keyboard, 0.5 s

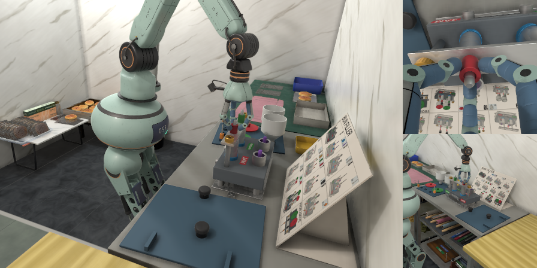R 127 338 837, 0 100 -1, 82 0 57, 24, tips 0 -19 146, 17 10 146, -17 10 146. Base. Camera 543, 2 41 91, 100 -5 0

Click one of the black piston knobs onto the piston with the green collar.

> a7 r55 s9 z28 thumb 0 -12 0 index 10 6 0 middle -10 6 0
